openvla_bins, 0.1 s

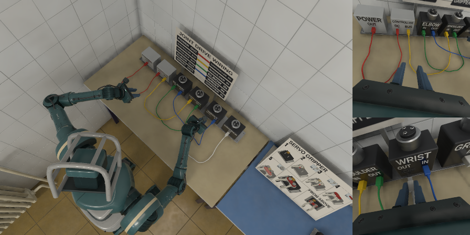R 164 18 1509, 48 -24 84, 72 66 -22, 15. L -236 -146 1465, 55 -9 83, 54 80 -27, 30. Base. Camera 2262, 3 -35 -93

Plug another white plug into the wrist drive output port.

128 127 129 128 128 128 0 128 128 128 128 128 128 69 128 128 128
